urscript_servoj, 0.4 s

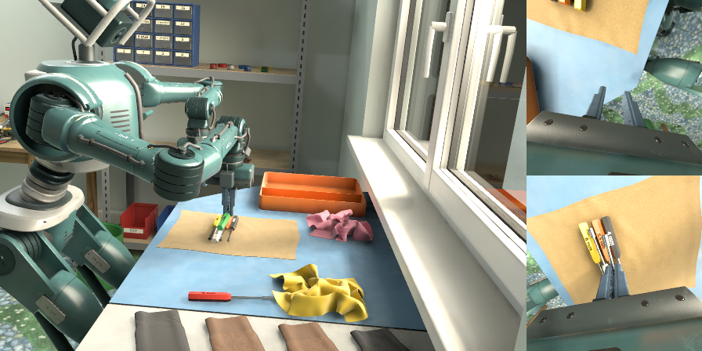R joints 77 24 -81 109 80 -93 -3, 392 -32 800, 1 6 -100, 100 -8 0, 4. L joints 86 54 -92 143 84 -89 0, 273 168 808, 1 0 -100, -100 0 -1, 31. Torso joints 263. Base. Camera 541 -1229 1242, -6 96 -28, 100 7 6
servoj([1.3458, 0.4256, -1.4210, 1.9003, 1.3929, -1.6248, -0.0447]) # right
rq_move(247) # right
servoj([1.5017, 0.9433, -1.5995, 2.5037, 1.4670, -1.5520, -0.0077]) # left
rq_move(184) # left
set_torso([0.263])
set_base([0.000, 0.000, 0.0000])

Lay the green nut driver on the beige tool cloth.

servoj([1.3211, 0.4077, -1.4367, 1.8805, 1.3660, -1.5885, -0.1064]) # right
rq_move(255) # right
